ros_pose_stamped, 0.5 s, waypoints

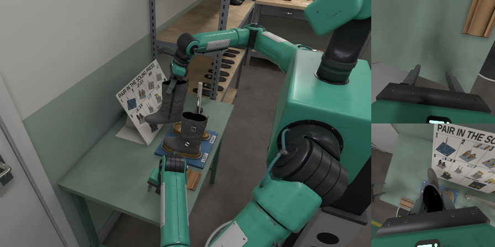R 597 -220 319, 31 21 -93, 48 -88 -3, 41. L 477 135 76, 30 -8 -95, -95 -5 -30, 67. Base. Camera 198 667 906, 26 -73 -63, -93 -36 4
right_pose: {position: {x: 0.5968, y: -0.2204, z: 0.3188}, orientation: {x: -0.952, y: -0.240, z: -0.178, w: 0.063}}
right_gripper: {position: 0.0408}
left_pose: {position: {x: 0.4769, y: 0.1352, z: 0.0755}, orientation: {x: -0.712, y: 0.684, z: -0.137, w: 0.075}}
left_gripper: {position: 0.0669}
base: {forward: 0.0000, left: 0.0000, turn_left: 0.000}

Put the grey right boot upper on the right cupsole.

right_pose: {position: {x: 0.5072, y: -0.3083, z: 0.2644}, orientation: {x: -0.982, y: -0.036, z: -0.185, w: 0.021}}
right_gripper: {position: 0.0358}
left_pose: {position: {x: 0.4769, y: 0.1350, z: 0.0757}, orientation: {x: -0.712, y: 0.684, z: -0.138, w: 0.075}}
base: {forward: 0.0002, left: 0.0001, turn_left: 0.000}
